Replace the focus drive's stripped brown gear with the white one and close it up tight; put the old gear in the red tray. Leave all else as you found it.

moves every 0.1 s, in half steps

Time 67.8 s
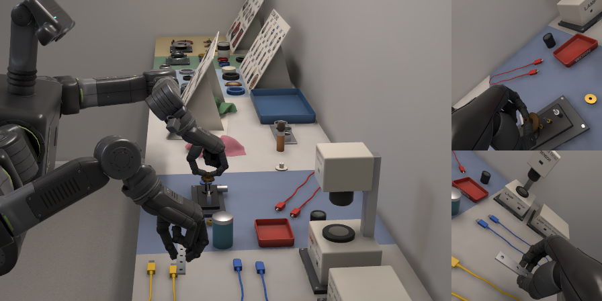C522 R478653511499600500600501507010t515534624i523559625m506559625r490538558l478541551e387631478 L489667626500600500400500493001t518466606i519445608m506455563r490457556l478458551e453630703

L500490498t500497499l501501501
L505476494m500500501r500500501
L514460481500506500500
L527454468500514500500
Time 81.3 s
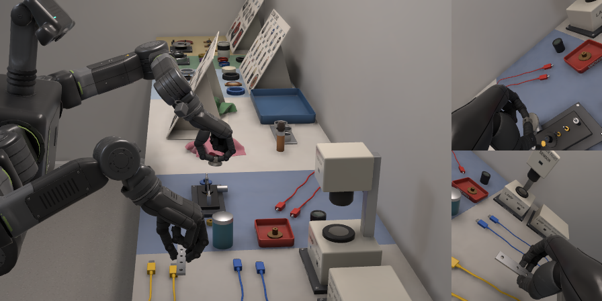C522 R478653511500600500600500507010t515534624i523559625m506559625r490538558l478541551e387631478 L492660630500600501400500493001t518466607i519446609m507455563r490458556l478458551e449612706

L472548472
L483542485
L492534495
L496522500
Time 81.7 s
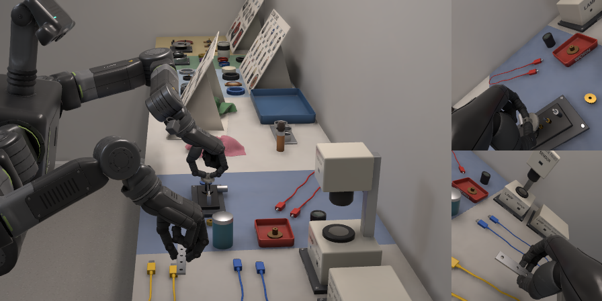C522 R478653511500600500600500507010t515534624i523559625m506559625r490538558l478541551e387631478 L489669626500600500400500493001t518466607i519446609m507455563r490458556l478458551e451617703

L498510502
hold
Lt500494497i502510494r499499500
hold
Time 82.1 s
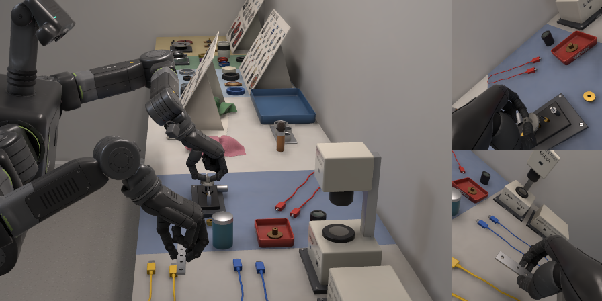C522 R478653511500600500600500507010t515534624i523559625m506559625r490538558l478541551e387631478 L488670626500600500400500493001t518466607i519446609m507455563r490457556l478458551e451618703

hold
L500502502
L500506502e500494500
L500510502e502500496
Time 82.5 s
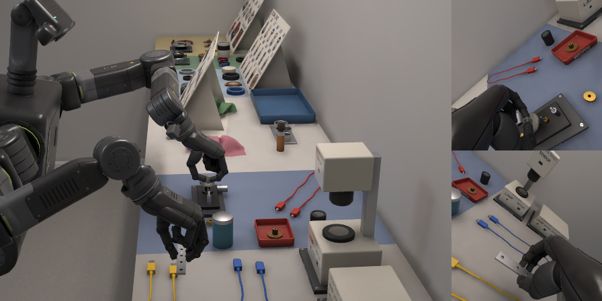C522 R478653511500600500600500507010t515534624i523559625m506559625r490538558l478541551e387631478 L489671626500600500400500493001t518466607i519446609m507455563r490457556l478458551e452618703

L498508502
L498508500
L496510500
L498510500
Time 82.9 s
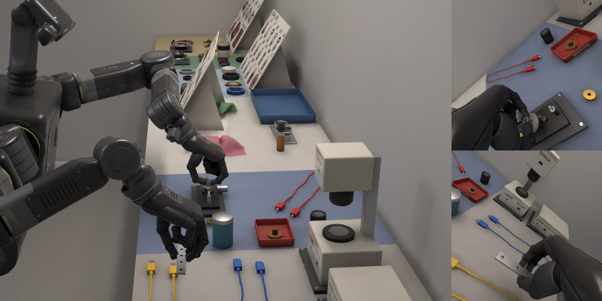C522 R478653511500600500600500507010t515534624i523559625m506559625r490538558l478541551e387631478 L489673626500600500400500493001t518466607i519446609m507455563r490457556l478458551e452618703

L498510502
L498510502
L498510502
L498510502
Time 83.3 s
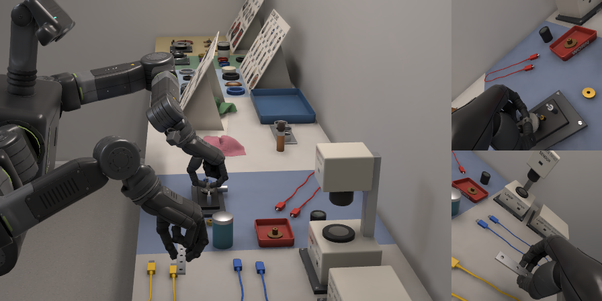C522 R478653511500600500600500507010t515534624i523559625m506559625r490538558l478541551e387631478 L489675626500600500400500493001t518466607i519446609m507455563r490457556l478458551e452620703

L498510502
L498512500
L498510500
hold
